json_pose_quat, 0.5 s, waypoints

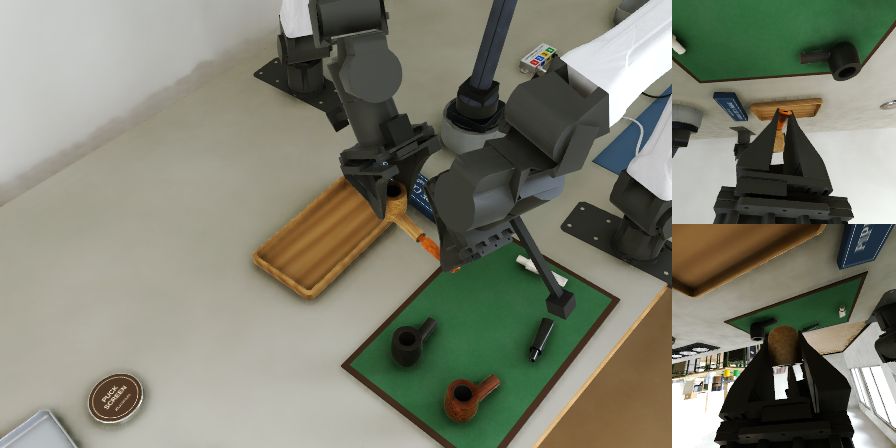R 280 41 108, 16 58 -80, -97 26 0, 36. L 309 153 104, 0 -56 -83, 95 -26 17, 13. Camera 782 394 772, -49 -44 -75, -63 78 -4
{"right": {"position": [0.280, 0.041, 0.108], "rotation": [0.252, -0.578, 0.752, 0.192], "gripper": 0.036}, "left": {"position": [0.309, 0.153, 0.104], "rotation": [0.235, 0.774, 0.562, -0.172], "gripper": 0.013}}

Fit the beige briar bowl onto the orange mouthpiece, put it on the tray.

{"right": {"position": [0.281, 0.043, 0.110], "rotation": [0.257, -0.580, 0.748, 0.196], "gripper": 0.032}, "left": {"position": [0.308, 0.150, 0.105], "rotation": [0.254, 0.771, 0.558, -0.169], "gripper": 0.008}}
